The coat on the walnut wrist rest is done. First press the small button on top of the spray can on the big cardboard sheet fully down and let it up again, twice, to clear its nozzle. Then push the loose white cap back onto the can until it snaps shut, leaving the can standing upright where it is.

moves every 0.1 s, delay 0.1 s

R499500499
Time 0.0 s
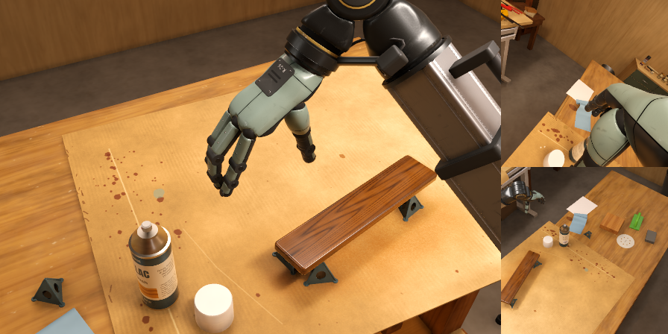C543 R508611368500600500412500453096t515488623i521606624m504606625r487607622e547577373

R495502501500503500500t500503501i500497501m500496500r500496500
R488506504500507500500t500507501i500493501m500493500r500493500
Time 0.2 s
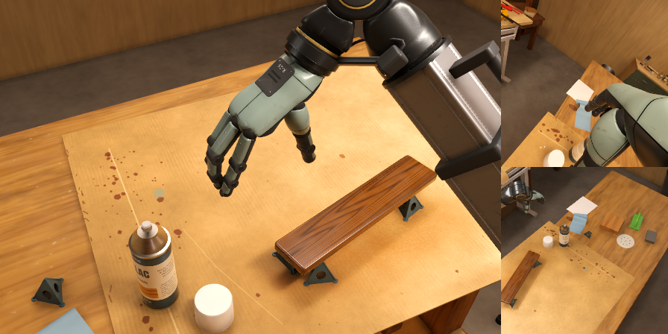C543 R508612368500600500411500454096t515488623i521606624m504606625r487607622e547577373

R480511508500512500500t500510501i500490501m500490500r500490500
R474515510500517500500t500511500i500490500m500489500r500490500
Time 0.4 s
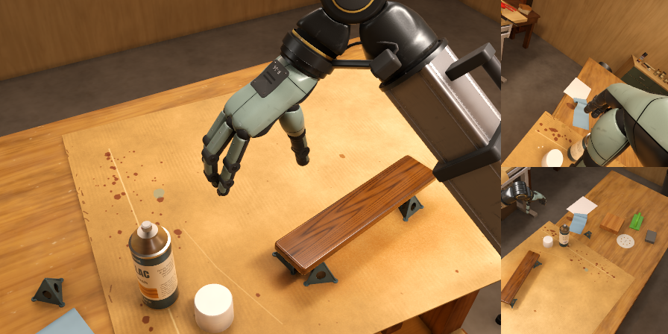C543 R506613369500600500409500458092t515493624i521600626m504601625r488601622e546577373

R470516511500519500500t500510500i500490500m500489500r500489500
R469517512501520500500t500510500i500490500m500489500r500489500
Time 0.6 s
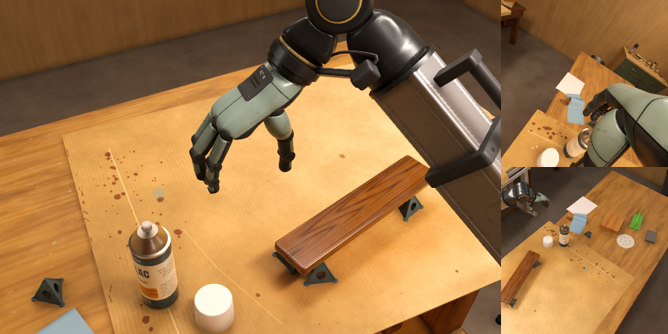C543 R501616371500600500405500468078t515500624i521593625m504594625r488594622e543579372

R469517513501520500500t500511500i500489500m500489500r500489500
R469518512501520501500t500511500i500489500m500489500r500489500
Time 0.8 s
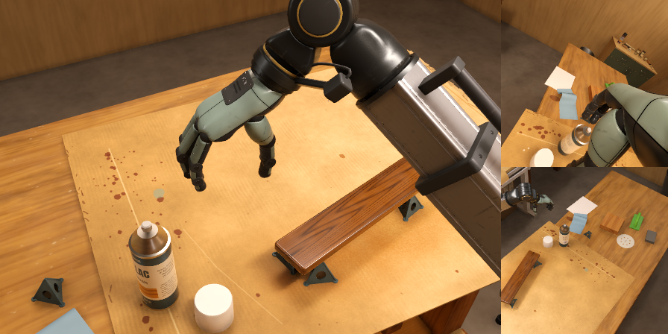C543 R496619373501600500402501480066t515506624i521587626m504587625r488587622e540582372

R469518512500520501500t500511500i500489500m500489500r500489500
R469517512500521501500t500510500i500489500m500489500r500489500
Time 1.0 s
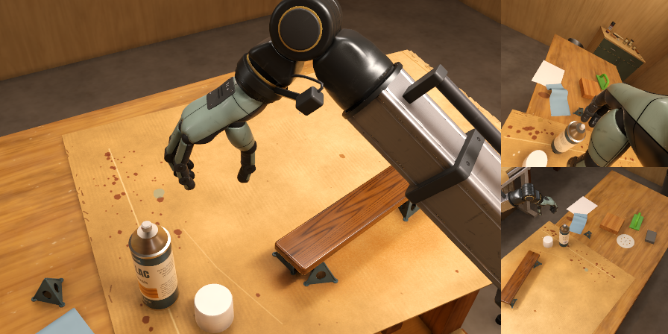C543 R489623376500600500400500496048t515515624i521578626m504578625r488579622e534586371

R468517512501521500500t500510500i500489500m500489500r500489500
R468517513501520500500t500509500i500494500m500495500r500495500
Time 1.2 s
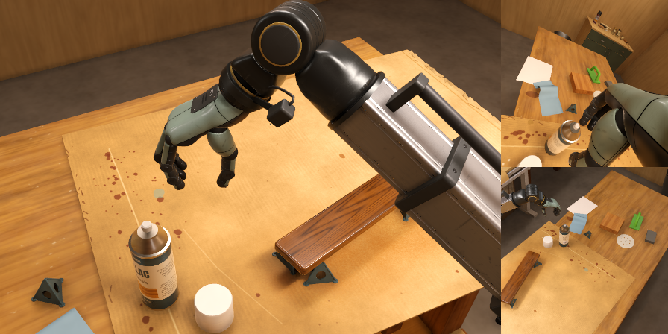C543 R485625378500600499400500505038t515519624i521573626m504573625r488573622e532587370

R468518512501520500500t500505500i500494500m500495500r500495500
R469517513501520501500t500503500i500497500m500496500r500497500
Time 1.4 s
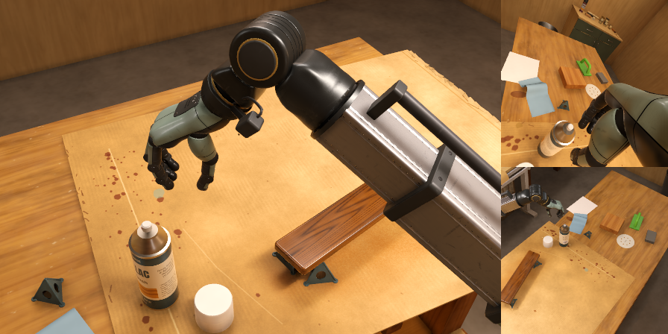C543 R479629380501600500402501518029t515525624i521568626m504569625r488569622e527590369

R472516511501518501500t500501500m500499500r500497500
R477513509500515501500t501511497i500493498m500497499
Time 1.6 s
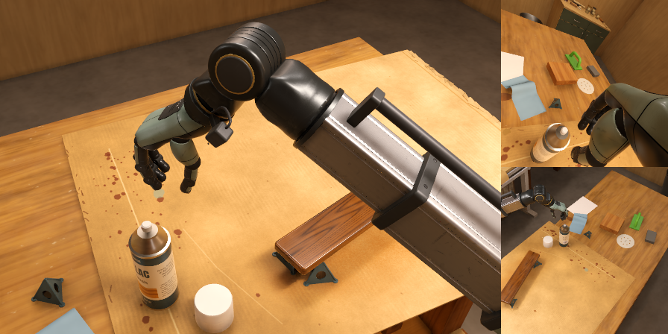C543 R473632382500600500405500530025t515526624i521566626m504566625r488567622e522592368

R484509506500511500500t500501500i500499500m500499500
Rt500504499i500498499
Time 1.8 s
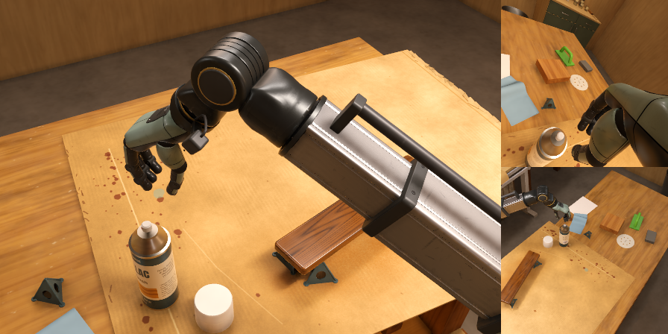C543 R470634384500600500408500538018t516531623i521562625m504566625r488566622e517595368

Rt499497501i500503500
Ri500502501
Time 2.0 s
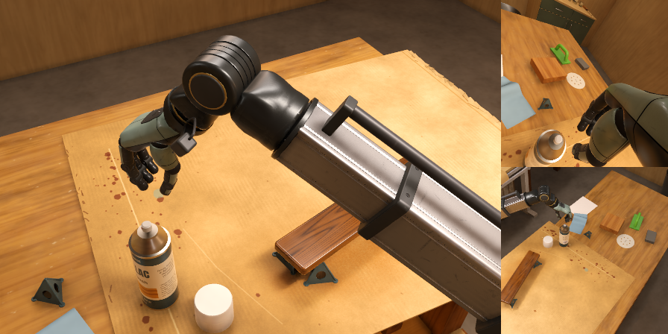C543 R468635385500600500409500541018t515530624i521563625m504565625r488566622e515595368

Ri500502501
hold
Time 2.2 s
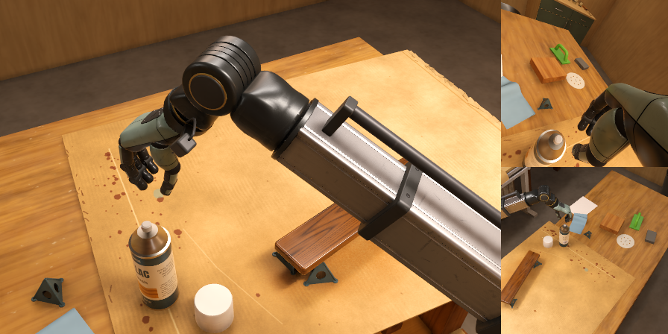C543 R468635385500600500409500541021t515529624i521565625m504565625r488566622e515595367

hold
hold
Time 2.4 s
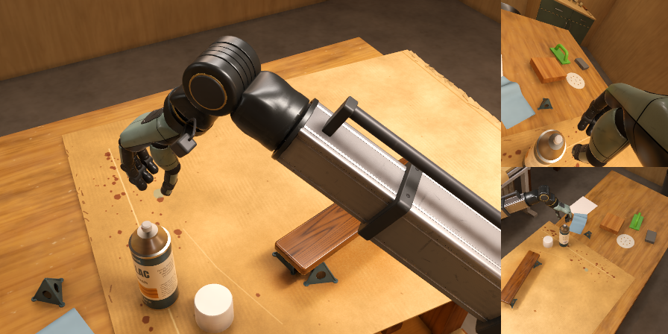C543 R468635385500600500409500541021t515529624i521565626m504565625r488566622e515595367

R499499499
hold
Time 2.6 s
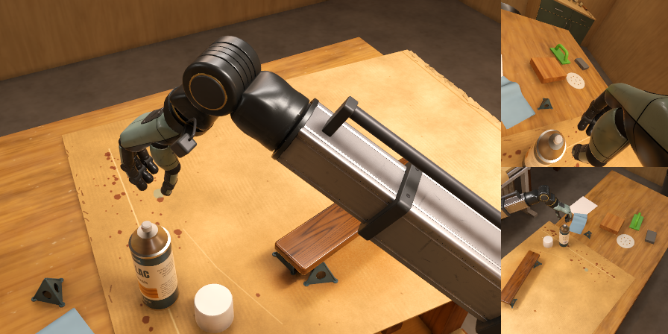C543 R468635385500600500409500541021t515529624i521565626m504565625r488566622e515595367

hold
hold
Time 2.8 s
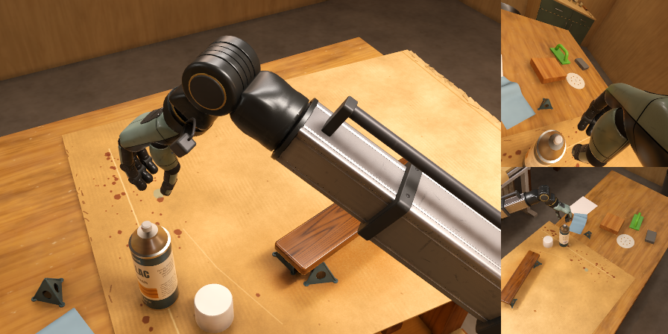C543 R468635385500600500409500541021t515529624i521565626m504565625r488566622e515595367

R500520496
R499539493
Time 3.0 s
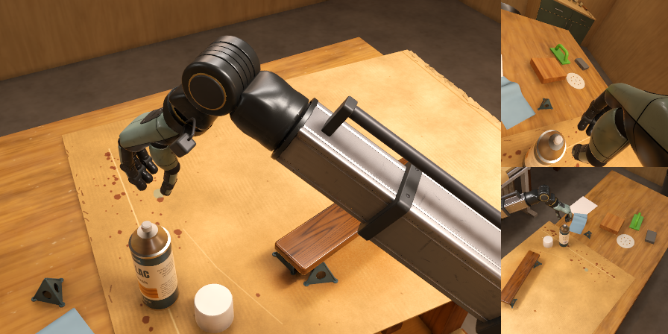C543 R468635384500600500409500541021t515529624i521565626m504565625r488566622e515595367

R499543494
R499531497
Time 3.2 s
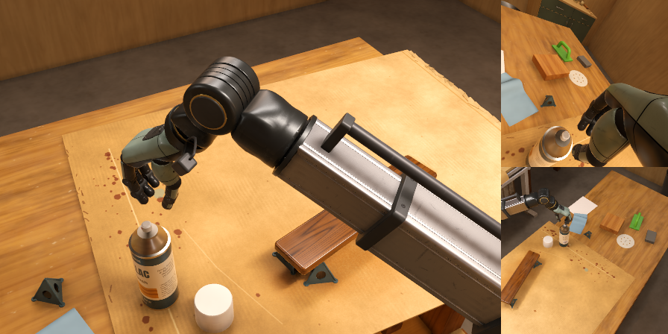C543 R468643383500600500409500541021t515529624i521565626m504565625r488566622e515601366

R500519499
R500513499
